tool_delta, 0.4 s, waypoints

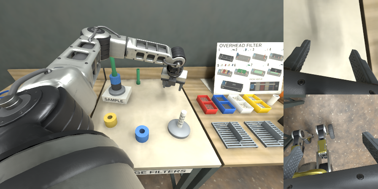R 371 154 -122, 0 100 0, 60 0 -80, 110. L 163 355 520, 14 91 38, 94 0 -35, 72. Base. Head 53 38. Camera 1264, 0 62 79, 100 0 0

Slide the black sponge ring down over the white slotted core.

R500500500 L605456550500521500499 B500500500
